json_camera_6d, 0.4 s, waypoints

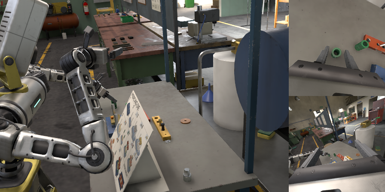R -142 -164 1072, 33 -31 89, 94 8 -32, 110. L -185 20 1762, 67 53 53, 44 29 -85, 49. Base. Camera 703, -9 -93 -37
{"right": {"position": [-0.142, -0.164, 1.072], "rotation": [-0.024, -0.948, -0.318, 0.944, 0.083, -0.318], "gripper": 0.110}, "left": {"position": [-0.185, 0.020, 1.762], "rotation": [0.598, -0.801, 0.042, 0.444, 0.287, -0.849], "gripper": 0.049}, "base": [0.000, 0.000, 0.000]}

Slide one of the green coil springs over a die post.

{"right": {"position": [-0.142, -0.164, 1.072], "rotation": [-0.024, -0.948, -0.318, 0.944, 0.083, -0.318], "gripper": 0.110}, "left": {"position": [-0.183, 0.028, 1.766], "rotation": [0.598, -0.801, 0.042, 0.444, 0.287, -0.849], "gripper": 0.049}, "base": [0.000, 0.000, 0.000]}
